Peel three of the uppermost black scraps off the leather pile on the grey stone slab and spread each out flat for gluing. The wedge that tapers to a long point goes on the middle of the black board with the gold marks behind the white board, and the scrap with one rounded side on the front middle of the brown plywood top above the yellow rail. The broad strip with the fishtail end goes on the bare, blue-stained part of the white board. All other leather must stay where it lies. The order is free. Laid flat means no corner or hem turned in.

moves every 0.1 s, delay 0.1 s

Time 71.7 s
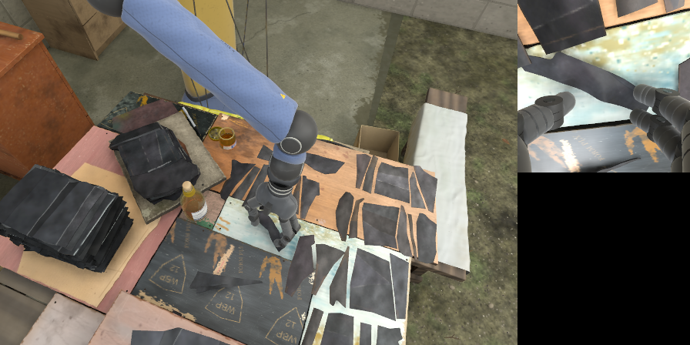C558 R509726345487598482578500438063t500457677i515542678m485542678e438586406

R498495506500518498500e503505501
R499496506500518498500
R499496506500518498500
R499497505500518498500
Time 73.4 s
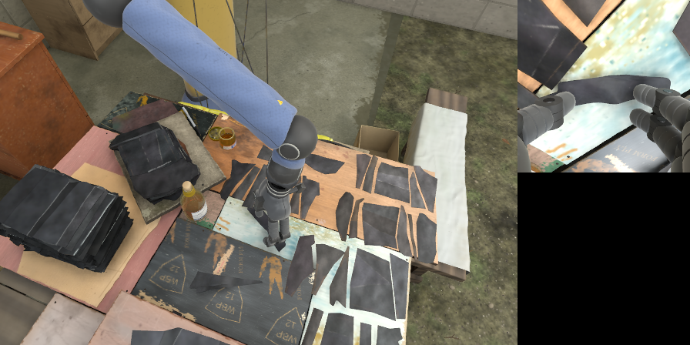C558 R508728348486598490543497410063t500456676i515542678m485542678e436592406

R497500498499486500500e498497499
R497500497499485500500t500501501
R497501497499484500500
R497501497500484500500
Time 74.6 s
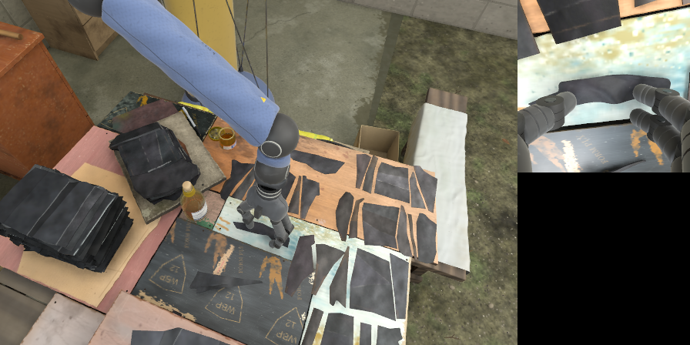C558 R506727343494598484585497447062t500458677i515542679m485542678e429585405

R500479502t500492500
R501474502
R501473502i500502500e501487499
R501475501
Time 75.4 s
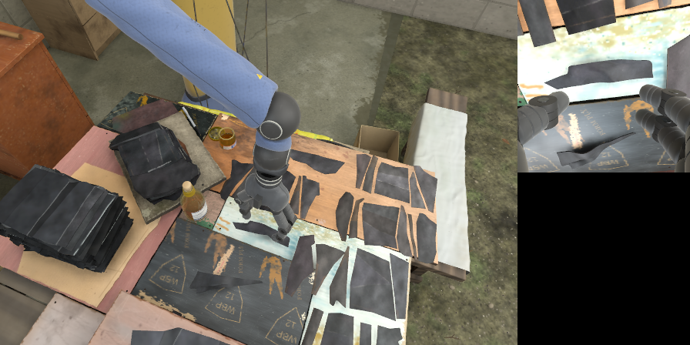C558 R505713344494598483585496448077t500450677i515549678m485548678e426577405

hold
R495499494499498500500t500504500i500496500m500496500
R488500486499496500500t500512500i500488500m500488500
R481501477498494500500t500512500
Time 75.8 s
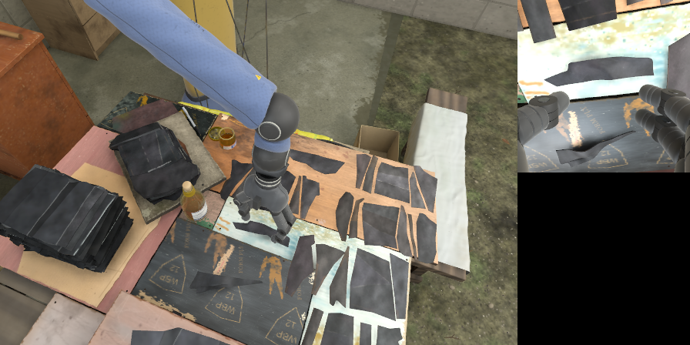C558 R503713340494598483586496450069t500453677i515546679m485545678e425577405

R477502473498493501500t500507500i500493500m500494500e496505500
R476502471497492501500t500508499i500494499m500494499e495503499
R477501471497491500500t500504500m500496500e494503500
R475501470497491500500t500508499i500493499m500493499
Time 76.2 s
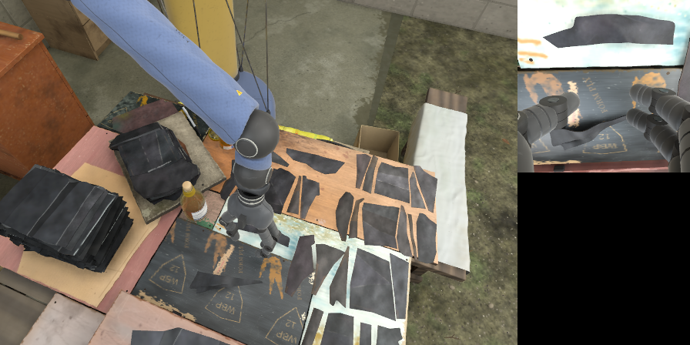C558 R494715328496598479592496460049t500464676i515536678m485536678e421577405

R475502471497492500500t500515496i500487497m500487497
R475502471497492501500t500499500i500499500m500499500
R477503472497492501500m500503501e494520500
R482504478497493500500e494518500
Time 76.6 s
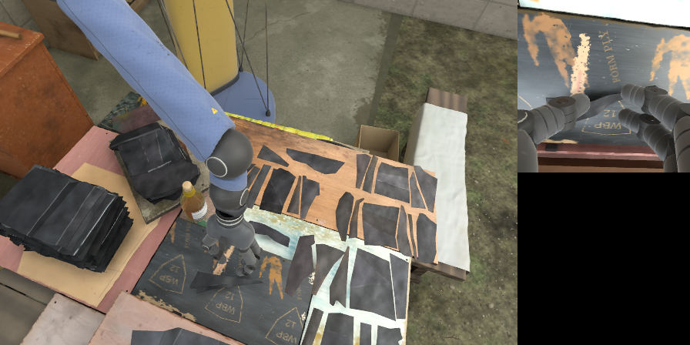C558 R484717315498597476596495472040t500468676i515531677m485531677e417580405

R486507484498495500500i500503501
R492508490498496500500
R496509495
R498511499
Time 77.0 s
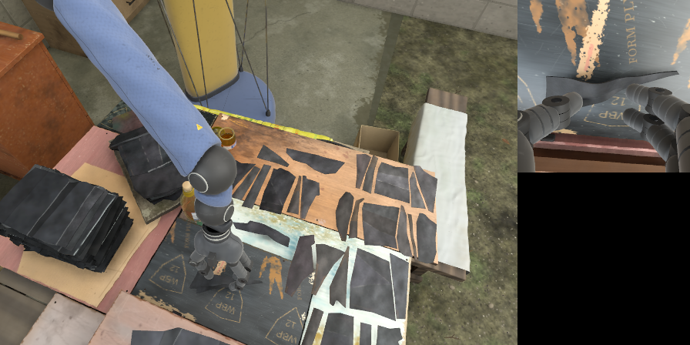C558 R480721310499596474597495477047t500465676i515534678m485533678e416584405

R499511501
R499512501
R500510501
R500506502
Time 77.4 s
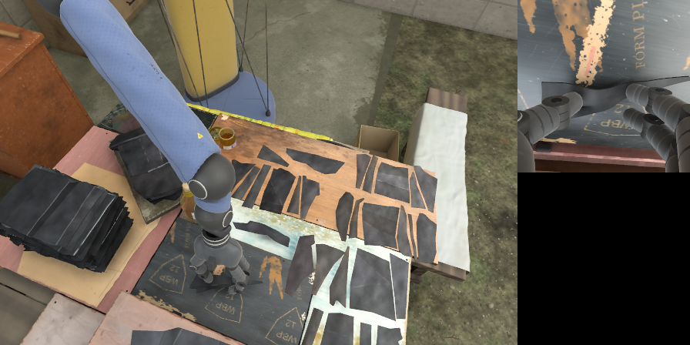C558 R480726309499596474597495477047t500464676i515533678m485533678e418587405

hold
hold
Rt500495501i500505501m500505500
Rt500490501i500510501m500509500
Rt500488501i500512501m500508500
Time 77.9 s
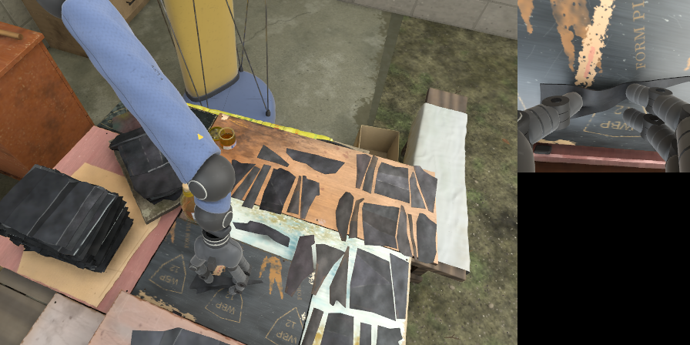C558 R480726309499596473597494477048t500464676i515534678m485536678e418588405

Rt500488501i500512501
R499503502t500489500i500510500
Rt500489500i500509500
Rt500489501
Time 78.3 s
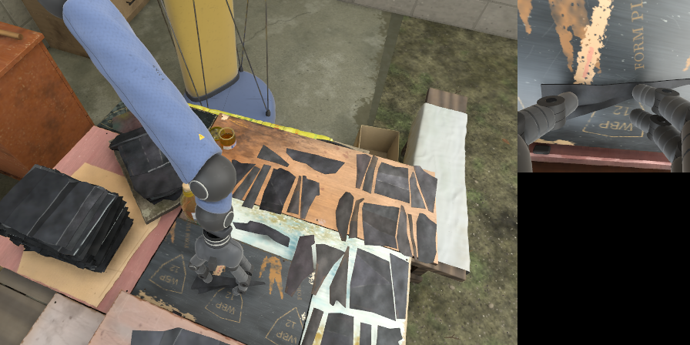C558 R480726309499596473597495477060t500459676i515541677m485542678e418588405

Ri500508501
hold
Rt500500501i500500501m500498500
Rt500506500i500495500m500494499
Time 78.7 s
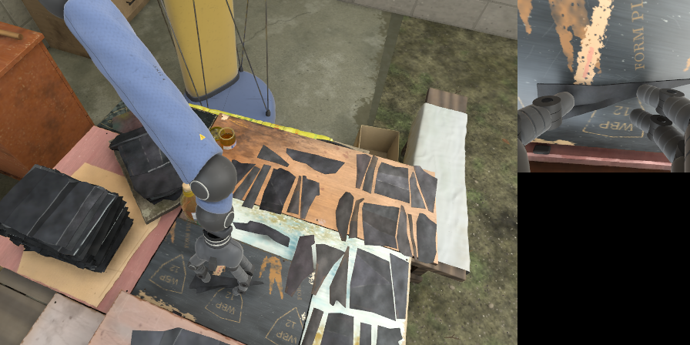C558 R480726309499596474597495477066t500455676i515546678m485542678e418588405

Rt500511499i500491500m500491499
Rt500511499i500490499m500492499
R500502502t500508499
R499501502i500492500m500497500
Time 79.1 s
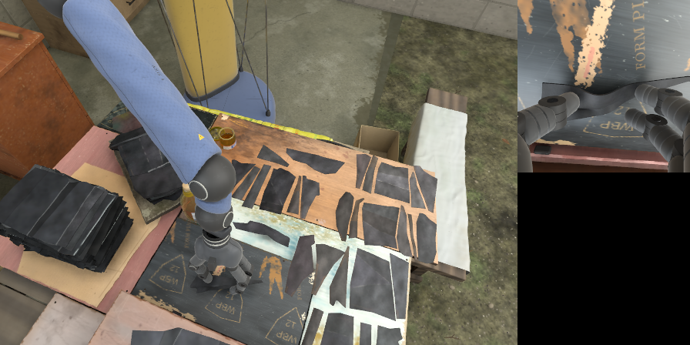C558 R480726309499596474597494477051t500464675i515542677m485534677e418588405

R500500502t500501500
R499499502t500500501
Ri500497500
R499498502t500499501i500497500m500501501
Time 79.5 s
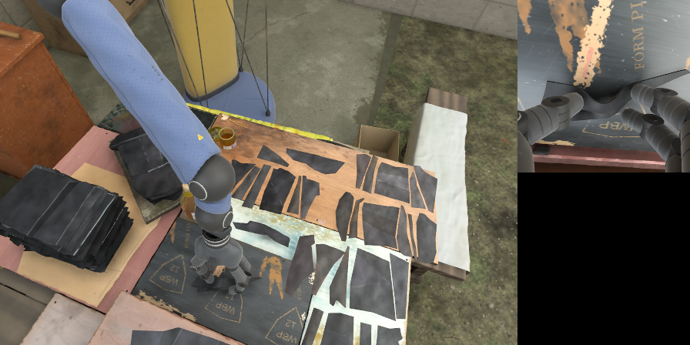C558 R480726309500596473597494477047t500466676i515539678m485532677e417588405

R500497502
R500496502
R500494502
R501489504t500496500i500503500m500504500
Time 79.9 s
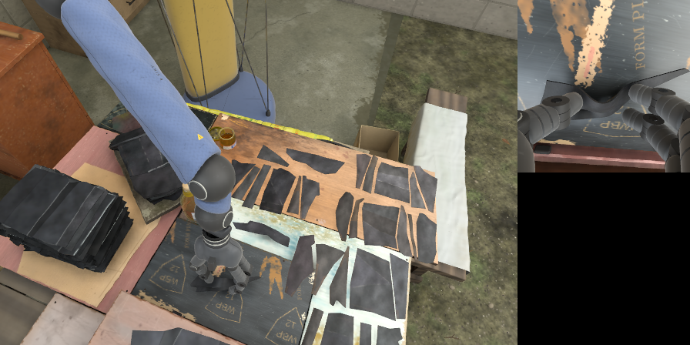C558 R480726309499596474597495477047t500465676i515537678m485533678e417587405

R502484506t500488501i500510501m500512501
R502480507t500483500i500514500m500518500
R502479508t500486500i500512500
R503481508e501492499
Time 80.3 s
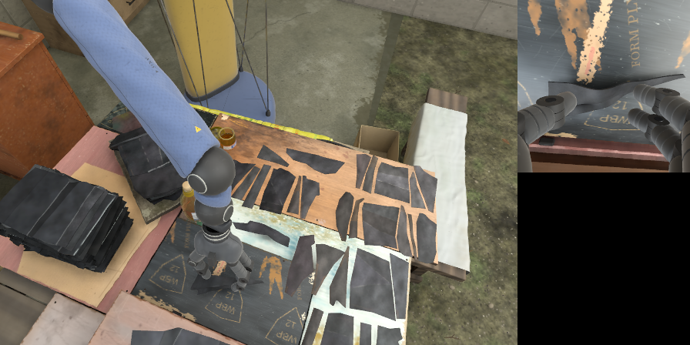C558 R480720311499596473597495477072t500452677i515547678m485546679e413583405

R502484506e503492500
R501489504e504498499
R500496503
hold
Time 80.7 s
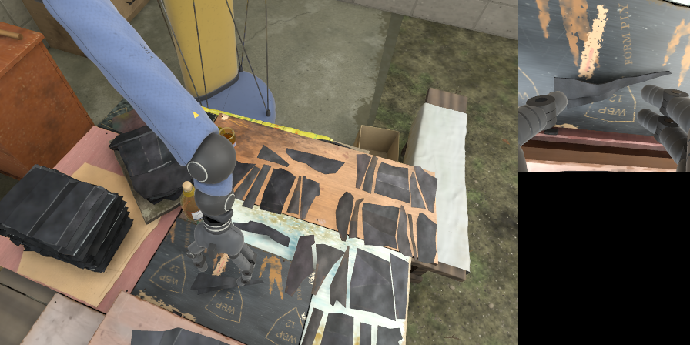C558 R481715313499596473597495477081t500447676i515551678m485551678e412579405

hold
R501488504498500501500t500496500i500504500m500504500e498503500
R503477508495500502500t500490500i500511500m500511500e489499500
R505467514492500503500i500510500m500510500e484492502
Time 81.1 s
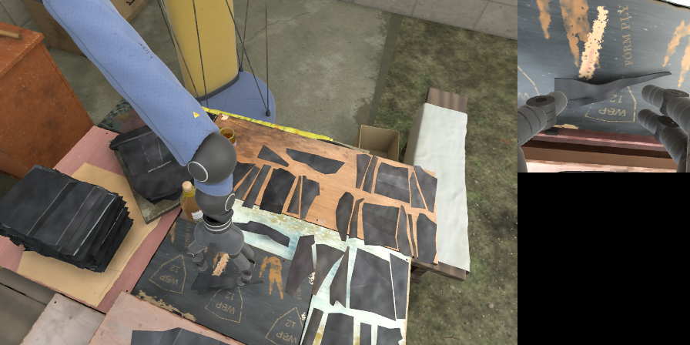C558 R481712314498596472597495477085t500445677i515553678m485553678e409579405

R507462520490499503500e484484502
R510460526489499504500
R512460529488499505500
R513461532488499505500
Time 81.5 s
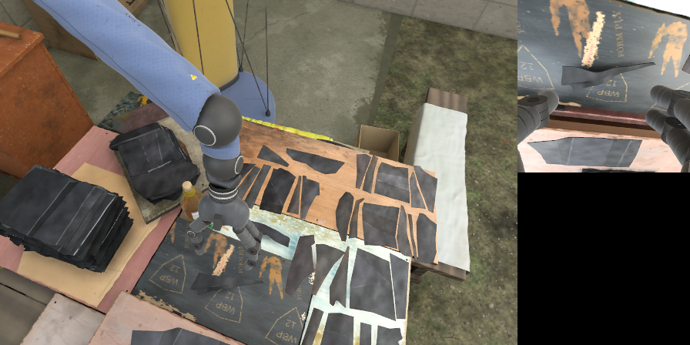C558 R484697322495590457598496479101t500438677i515561678m485561678e402570406

R512462532488499505500e500482502
R512463531489499505500e506483501
R511466528490499504500e511483500
R509474523492500504500e511489500
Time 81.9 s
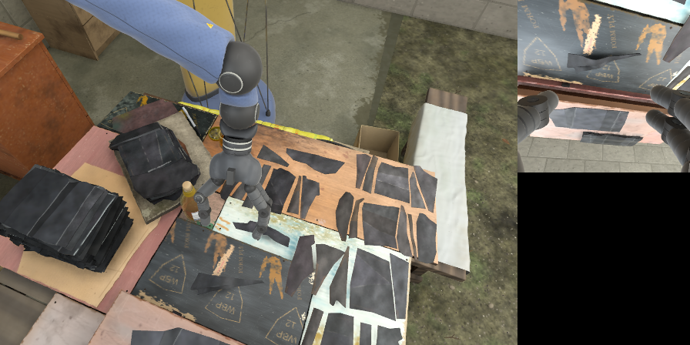C558 R489681334490581443598499482101t500437676i515561678m485561678e402562407

R506481516494500503500e511495499
R503489509e507499499
R501495504e505499499
Re503503499
